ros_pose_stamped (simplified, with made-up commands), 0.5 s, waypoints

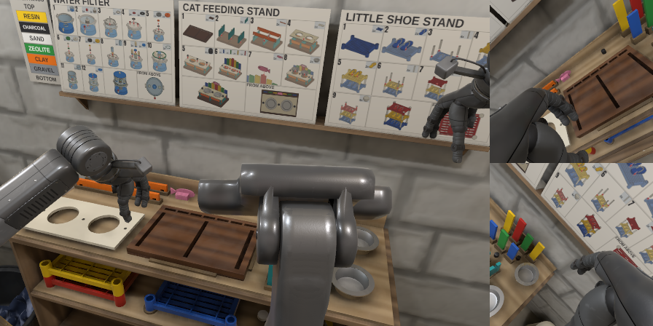R 513 -349 1222, 0 0 -100, 100 0 0, 96, tips 15 -12 123, 24 105 124, 6 106 125, -10 40 66, -21 39 60. L 506 298 1034, 0 0 -100, -98 20 0, 44, tips 15 -17 125, 24 -75 126, 6 -77 125, -10 -40 66, -21 -39 60. Base. Camera -148 45 1510, 88 1 -47, 3 -100 3
right_pose: {position: {x: 0.5127, y: -0.3487, z: 1.2221}, orientation: {x: -0.707, y: -0.708, z: 0.000, w: 0.002}}
right_gripper: {position: 0.0960}
right_thumb: {thumb_x: 0.0150, thumb_y: -0.0123, thumb_z: 0.1230}
right_index: {index_x: 0.0237, index_y: 0.1054, index_z: 0.1243}
right_middle: {middle_x: 0.0060, middle_y: 0.1063, middle_z: 0.1253}
right_ring: {ring_x: -0.0100, ring_y: 0.0397, ring_z: 0.0660}
right_little: {little_x: -0.0214, little_y: 0.0389, little_z: 0.0597}
left_pose: {position: {x: 0.5056, y: 0.2979, z: 1.0337}, orientation: {x: -0.633, y: 0.774, z: -0.001, w: 0.002}}
left_gripper: {position: 0.0441}
left_thumb: {thumb_x: 0.0153, thumb_y: -0.0171, thumb_z: 0.1245}
left_index: {index_x: 0.0238, index_y: -0.0754, index_z: 0.1256}
left_middle: {middle_x: 0.0058, middle_y: -0.0771, middle_z: 0.1254}
left_ring: {ring_x: -0.0102, ring_y: -0.0398, ring_z: 0.0660}
left_little: {little_x: -0.0213, little_y: -0.0386, little_z: 0.0595}
base: {forward: 0.0000, left: 0.0000, turn_left: 0.000}

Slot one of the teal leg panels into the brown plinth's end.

right_pose: {position: {x: 0.5129, y: -0.3481, z: 1.2223}, orientation: {x: -0.707, y: -0.708, z: 0.000, w: 0.002}}
right_thumb: {thumb_x: 0.0149, thumb_y: -0.0120, thumb_z: 0.1231}
right_middle: {middle_x: 0.0054, middle_y: 0.1063, middle_z: 0.1253}
right_ring: {ring_x: -0.0101, ring_y: 0.0399, ring_z: 0.0667}
right_little: {little_x: -0.0206, little_y: 0.0390, little_z: 0.0595}
left_pose: {position: {x: 0.5116, y: 0.3792, z: 0.9559}, orientation: {x: -0.594, y: 0.805, z: -0.002, w: 0.002}}
left_gripper: {position: 0.0402}
left_thumb: {thumb_x: 0.0153, thumb_y: -0.0195, thumb_z: 0.1245}
left_index: {index_x: 0.0237, index_y: -0.0742, index_z: 0.1255}
left_middle: {middle_x: 0.0058, middle_y: -0.0740, middle_z: 0.1253}
left_ring: {ring_x: -0.0102, ring_y: -0.0408, ring_z: 0.0660}
left_little: {little_x: -0.0213, little_y: -0.0396, little_z: 0.0595}
